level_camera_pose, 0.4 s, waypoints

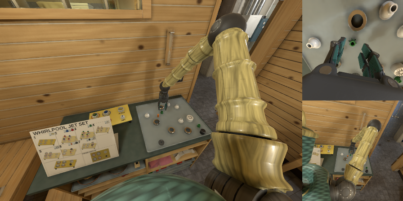R 107 663 690, -1 100 -1, 100 1 -6, 48. Base. Head -22 40. Camera 754, 0 64 77, 100 0 0
R527666422499600499600501494048 B500500500 E500500

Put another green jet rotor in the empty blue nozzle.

R527677422499600500600501494048 E501500
